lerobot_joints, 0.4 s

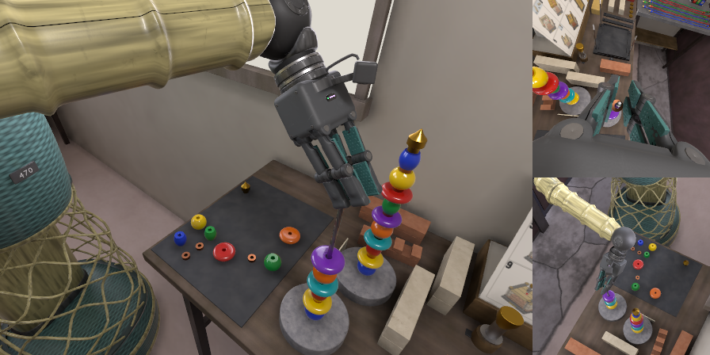R joints 117 19 77 84 74 89 -91, 913 -16 363, 59 -30 -75, -45 -90 0, 19. Torso joints 556. Camera 895 -329 605, -24 75 -61, 94 33 3
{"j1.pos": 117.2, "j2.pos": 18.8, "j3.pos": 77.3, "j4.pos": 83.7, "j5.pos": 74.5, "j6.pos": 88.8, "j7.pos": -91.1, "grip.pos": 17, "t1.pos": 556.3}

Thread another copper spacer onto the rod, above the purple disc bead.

{"j1.pos": 112.6, "j2.pos": 19.7, "j3.pos": 74.9, "j4.pos": 87.8, "j5.pos": 70.1, "j6.pos": 86.1, "j7.pos": -85.9, "grip.pos": 11, "t1.pos": 557.2}
